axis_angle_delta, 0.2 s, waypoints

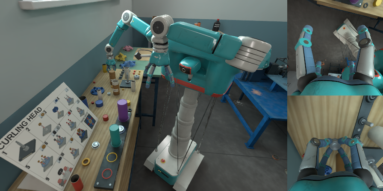R 123 -718 65, 1 0 -100, 12 99 0, 25, tips 0 -19 123, 19 0 123, 0 19 123, -19 0 123. L 418 -23 356, 0 0 -100, 0 -100 0, 126, tips 0 73 123, 73 0 123, 0 -73 123, -73 0 123. Base. Camera 902 286 663, -64 -51 -57, -63 77 2

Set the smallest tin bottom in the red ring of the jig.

right position: 2.4 2.7 8.2; rotation: 0.04 -0.04 1.00 5.0; gripper: 1.0; thumb: 0.0 0.6 -0.3; index: -0.9 0.0 -0.4; middle: 0.0 -0.9 -0.4; ring: 0.9 0.0 -0.4
left position: 0.1 0.0 0.0
base: 0.0 0.0 0.0
